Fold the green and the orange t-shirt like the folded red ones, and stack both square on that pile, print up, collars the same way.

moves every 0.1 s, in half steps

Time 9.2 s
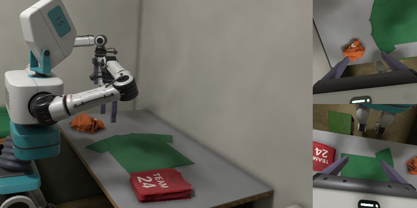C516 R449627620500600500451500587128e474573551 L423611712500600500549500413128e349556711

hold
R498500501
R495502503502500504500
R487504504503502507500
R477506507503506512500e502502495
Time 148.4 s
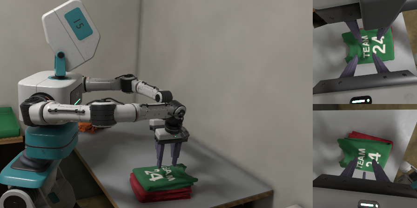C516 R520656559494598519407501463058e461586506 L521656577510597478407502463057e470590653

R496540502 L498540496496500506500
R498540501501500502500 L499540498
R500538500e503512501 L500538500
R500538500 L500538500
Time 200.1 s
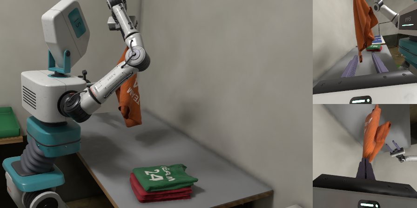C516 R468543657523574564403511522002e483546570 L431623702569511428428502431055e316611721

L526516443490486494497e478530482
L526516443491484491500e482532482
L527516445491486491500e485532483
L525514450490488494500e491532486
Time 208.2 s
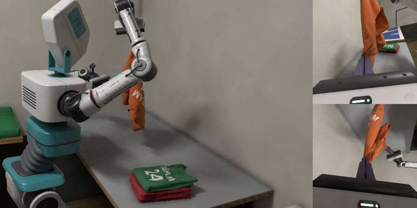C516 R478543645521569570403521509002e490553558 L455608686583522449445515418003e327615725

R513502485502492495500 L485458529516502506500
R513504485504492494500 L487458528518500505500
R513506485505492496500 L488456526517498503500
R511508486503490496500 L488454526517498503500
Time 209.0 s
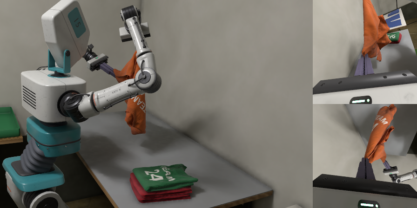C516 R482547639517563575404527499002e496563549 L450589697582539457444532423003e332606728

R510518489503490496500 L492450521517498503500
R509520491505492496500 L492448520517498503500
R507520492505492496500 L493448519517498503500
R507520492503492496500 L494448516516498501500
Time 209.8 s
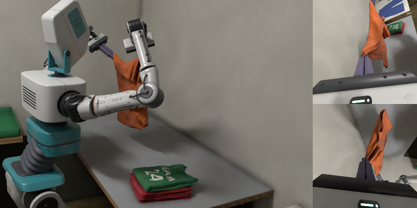C516 R486556636510558581406533488002e499575540 L447566704580553470443547432003e347591730

R504520498503494496500 L499454507512498503500
R502518499501494497500e499516479 L498460505512498501500
R501512497 L499476503
R499504498500498500500 L501492502
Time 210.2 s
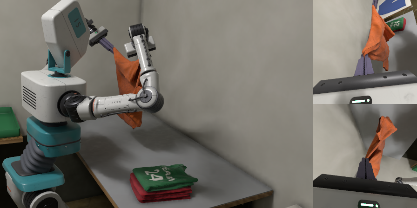C516 R486559635508557581407535485002e499578536 L447559705579555474444550435003e352585729

R501500502
hold
hold
hold
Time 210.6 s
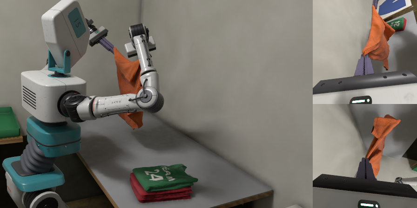C516 R486559636508557582407535485002e499578536 L447559705579555474444550434003e352585729

hold
hold
hold
R499500498502500499500
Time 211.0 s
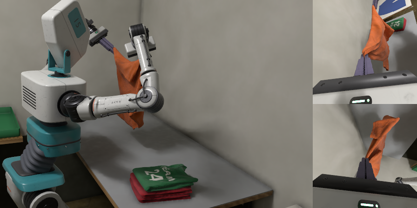C516 R486559636508557582407535485002e499578536 L447559705579555474444550434003e352585729

hold
R500498500
hold
hold
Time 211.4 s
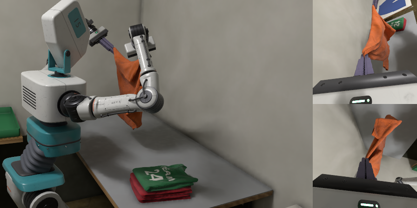C516 R486559636508557582407535485002e499578536 L447559705579555474444550434003e352585729

hold
hold
hold
hold
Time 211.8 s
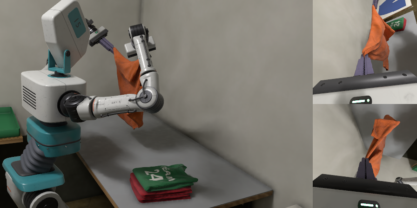C516 R486559636508557582408535485002e499578536 L447559705579555474444550434003e352585729

hold
hold
hold
hold
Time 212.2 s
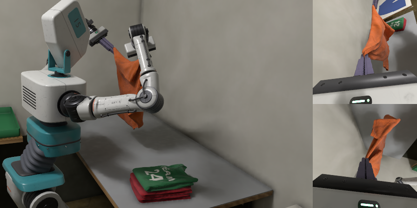C516 R486559636508557582408535485002e499578536 L447559705579555474444550434003e352585729

hold
hold
R499512503503498501500 L502480499508498503500
R501524506505496502500 L504462498515496504500
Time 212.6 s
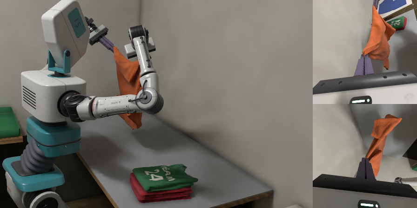C516 R486561636507556583407535485002e499579535 L447556706579557477444552436003e353583729

R503532505508494503500 L505452493520496504500
R499534507511492504500 L506450495519496502500e524444482
R496536511511492504500 L506450495521494501500
R497536512509492505500 L506452490521494503500
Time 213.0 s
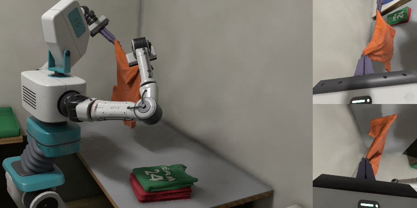C516 R486568638502550587407534483002e498587529 L448546704578562488444560442003e360571725

R495540513509492505500 L509454487522494505500
R493542514511492504500 L511458486524494504500
R493542514511492504500 L511462486523494502500
R492542515511492504500 L512468483523494502500
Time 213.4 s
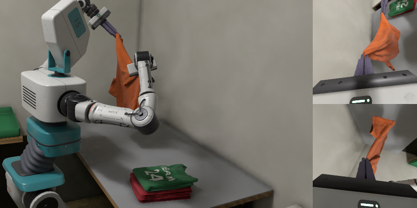C516 R485577641495543590407532480002e496594522 L450537701576565502444567450003e366559718

R493544517512494507500 L514474482523494502500
R491544518514496511500 L515478480521492501500
R490544520512496512500 L517480474518492500500
R488544521512496512500 L517484470515494499500
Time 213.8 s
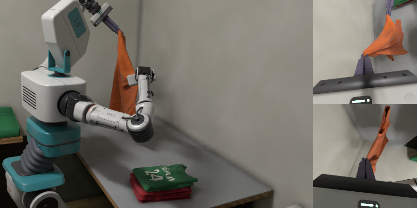C516 R483587646489533594406527479002e492599516 L454532696574565516446573458003e370551711

R487544524513496514500 L518486469513494500500e505468469
R487542524513496514500 L518488467513494500500e497462466
R486540522512496512500 L517488465515494499500e504468467
R486536522511498510500 L517492465513494500500e514476469
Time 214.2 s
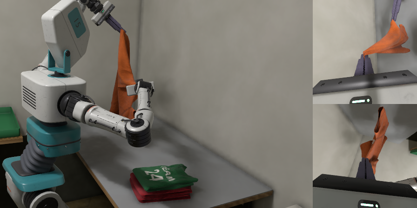C516 R480596651484522596404520479002e491603514 L458530689573563527447577463003e371544704

R487536524510498511500 L518494467513494500500e517480470
R488532521509498509500 L518496472511496499500e517484474
R493518512 L511498481e508492485
R497506504501500502500 L502500495502500499500
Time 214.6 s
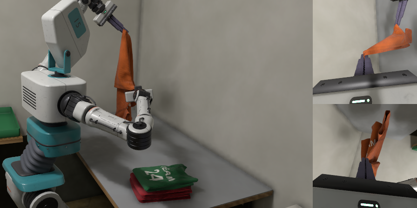C516 R478602655482516597404516479002e491606516 L461529684572561533448579467003e374541699

L498500501
hold
hold
hold
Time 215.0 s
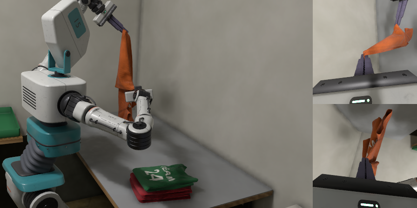C516 R478602654482517597403516479002e491606516 L461529684572561533448579467003e374541699

hold
hold
hold
hold
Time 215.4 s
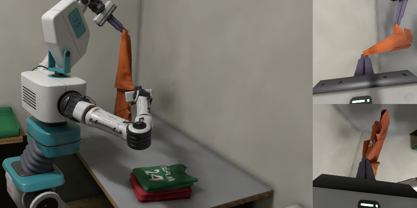C516 R478602654482517597403516479002e491606516 L461529684572561533448579467003e374541699

hold
hold
hold
hold
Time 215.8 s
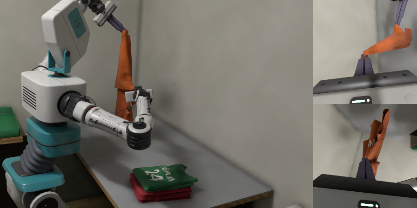C516 R478602654482517597403516479002e491606516 L461529684572561533448579467003e374541699

hold
hold
hold
hold
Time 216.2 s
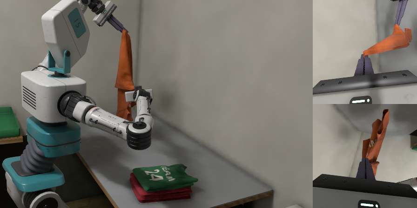C516 R478602654482517597403516479002e491606516 L461529684572561533448579467003e374541699

hold
hold
hold
hold
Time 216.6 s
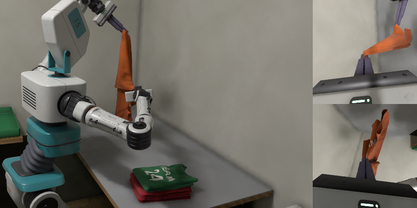C516 R478602654482517597403516479002e491606516 L461529684572561533448579467003e374541699

hold
hold
hold
hold
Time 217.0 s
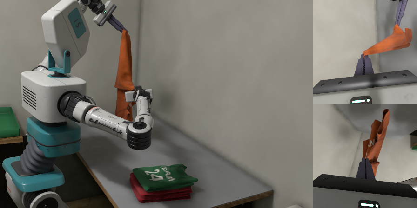C516 R478602654482517597403516479002e491606516 L461529684572561533448579467003e374541699

hold
hold
hold
hold
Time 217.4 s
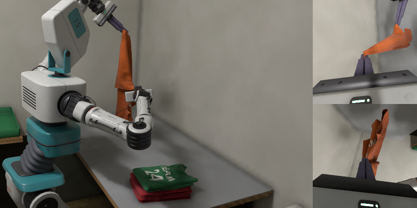C516 R478602654482517597403516479002e491606516 L461529684572561533448579467003e374541699

hold
hold
hold
hold
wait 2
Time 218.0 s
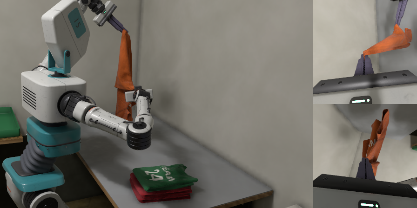C516 R478602654482517597403516479002e491606516 L461529684572561533448579467003e374541699

hold
hold
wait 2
R495502504
R494506510
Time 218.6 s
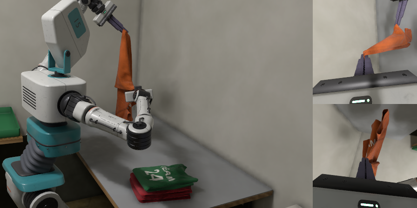C516 R477602655482517597403515479002e492606516 L461529684572561533448579467003e374541699

R493506512
R494506512500500500538
R496504506e504496503
hold
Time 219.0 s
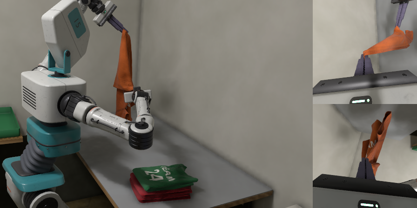C516 R476603657482517597403515479002e493607518 L461529684572561533448579467003e374541699

hold
hold
hold
hold
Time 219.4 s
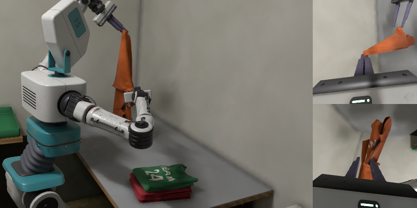C516 R476603657482517597403515479040e493606518 L461529684572561533448579467003e374541699

hold
hold
hold
hold
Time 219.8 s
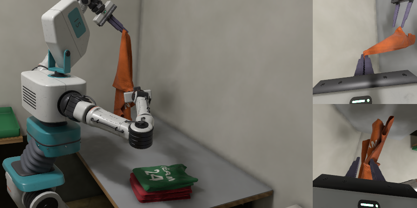C516 R476603657482517597403515479040e493606518 L461529684572561533448579467003e374541699

hold
hold
hold
hold
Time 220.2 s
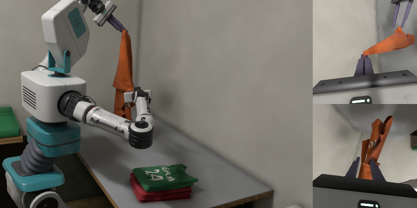C516 R476603657482517597403515479040e493606518 L461529684572561533448579467003e374541699

hold
hold
hold
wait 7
R499500498501500502500 L504500503495496498500
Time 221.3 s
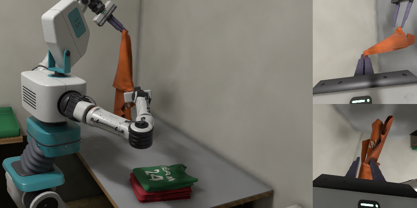C516 R476603657482517597403515479040e493606518 L461529684572561533448579467003e374541699

R501502497501502502500 L508500503491490495500
R502502495501502502500 L511500504488488494500
R501502493502502504500 L509498505488488493500
L510498506488486493500
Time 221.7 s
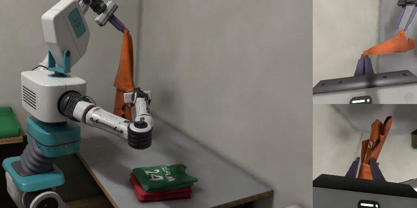C516 R476603656483515597403514480040e492606516 L462529685572561533454577456003e375541699

R500502496499502503500 L510500506488486493500
R501502493500502504500 L512500506486486493500
R501500493502502504500 L511500504485486492500
R501500493502502504500 L511498504485486492500
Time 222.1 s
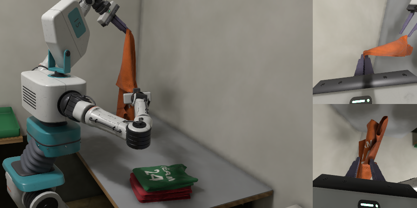C516 R476604655484515598402511482040e491606515 L465529686571561535464574444003e377541698

R499502494502502504500 L510498506485486492500
R500502496502502504500 L510500506485484492500
R502502495500504504500 L510500506485484492500
R501504493 L512500506483484493500
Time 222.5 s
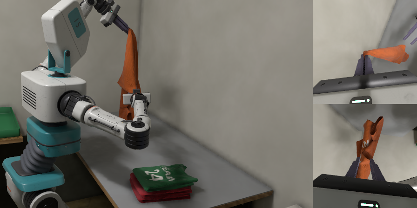C516 R477604653485513598402508484040e489605513 L467529687571561536475569432003e378541697

R501502493502502504500 L512500506483484493500
R500502496502502504500 L510500506483482493500
R500502496500502504500 L510500506484482490500
R502502495500504504500 L511498508484482490500
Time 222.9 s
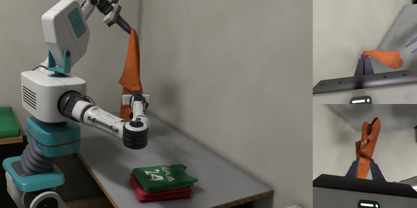C516 R477605652487512598401506486040e488604511 L469529689570561537489561421003e380541696

R502502495502504504500 L510500506482484491500
R501500497502502504500 L512500506482484491500
R501502497500502504500 L512500506482482491500
R501502497500502504500 L510500506482482491500
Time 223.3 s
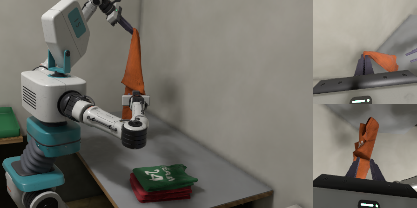C516 R477605651489511599401503488040e487604510 L472529690569561538503550413003e382541695

R501502497502502504500 L510500506482482491500
R502502499502504504500 L510500506482482491500
R502502499502504504500 L509500505482482491500e501496493
R502500499503504501500 L509500505481484489500
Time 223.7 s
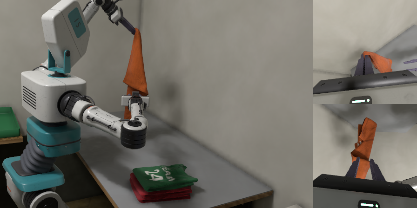C516 R478605651491510599400500491040e487604509 L474529691568562539519537409003e383541693

R500500500502504499500 L509498505481484489500
R500502500502504499500 L510498506481484489500
R500502500503504501500 L510500506481484489500
R502502499503504501500 L509500505481484489500
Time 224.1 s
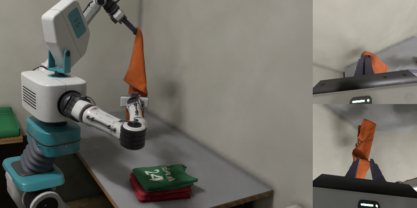C516 R478606651493509599400500493040e486605509 L476529692569562539531524408003e384541693

L509500505481484489500
R502500499502504499500 L509500505483484488500
L509500505483484488500
R500502500503504501500 L509498505481484489500
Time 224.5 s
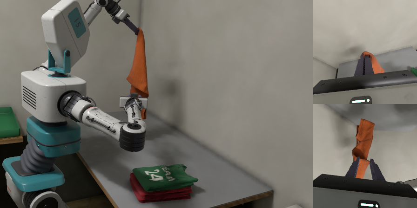C516 R478606651496507600400500496040e486606509 L478529694569561539545507411003e386542693

R502500499504504500500 L509498505481484489500
R502502499503504501500 L509498505483484488500
R503500501 L507500505483484488500
R504500503502502499500 L507500505483486488500
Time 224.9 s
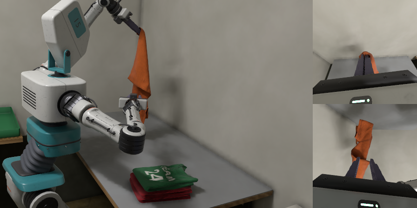C516 R478606651499505600400500499040e486608509 L480529695569560539555491417003e387543693

R505500502502502499500 L507500505482486491500
R503502501502502499500 L506500504482486491500
R502500499 L506500504484486490500
R502502499501502502500 L506500504484486490500
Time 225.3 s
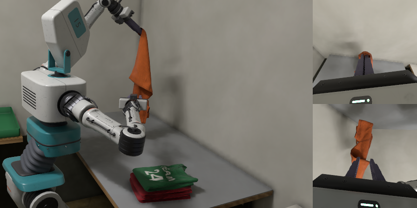C516 R479606651500504600400501500040e486610509 L481529696570560539562476425003e388543693

R503500501 L506500504484486490500
R503500501 L506498504487486491500e498496496
R503500501502500499500 L506498504487486491500
R502500499502502499500 L504498503485486492500
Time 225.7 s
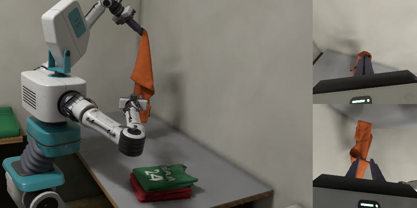C516 R480606651501503600400500501040e486611509 L483529697570559540567464436003e388543692

R503502501 L504502503485488492500
R504502503502502499500 L504500505487488491500
L504500505487488491500
L505500502488490493500
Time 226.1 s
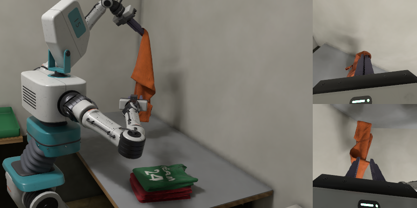C516 R480607651502502600400501502040e485613509 L484529698570559540570453446003e389543692

L504498503490490494500
L501498502493494495500
L500500500
R500500500
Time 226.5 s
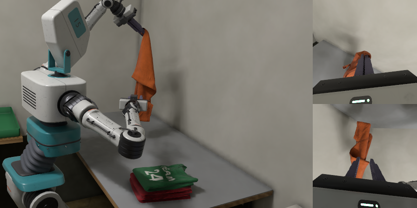C516 R480606651502502600400501502040e486613509 L484529698570559540571448452003e389544692

hold
hold
hold
hold
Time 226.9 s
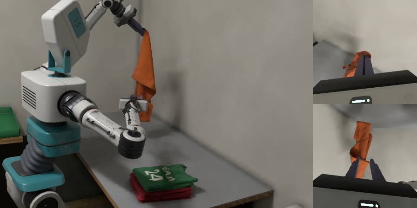C516 R480606651502502600400501502040e485613509 L484529698570559540571448452003e389544692

hold
hold
hold
hold
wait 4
